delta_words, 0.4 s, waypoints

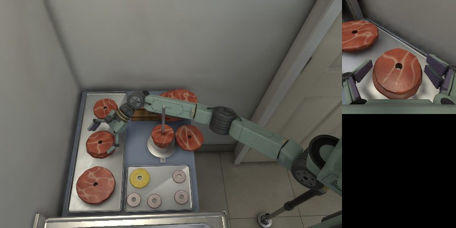R -264 1041 527, -65 57 -50, -65 -9 75, 120. Base. Camera 1089, 4 84 54, 100 -4 0

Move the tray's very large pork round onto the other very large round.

R right 28 up 90 away 5 tipnear 8 cw 8 tipright 4 close 40 B500500500
